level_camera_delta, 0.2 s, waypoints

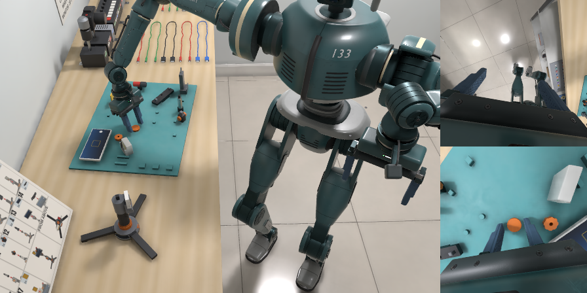R -304 996 1088, 17 98 -12, -57 0 -82, 42. L 312 653 531, 0 100 0, -85 0 53, 110. Base. Camera 1025, 0 71 70, 100 0 0

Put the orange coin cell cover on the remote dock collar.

R500506500 B500500500
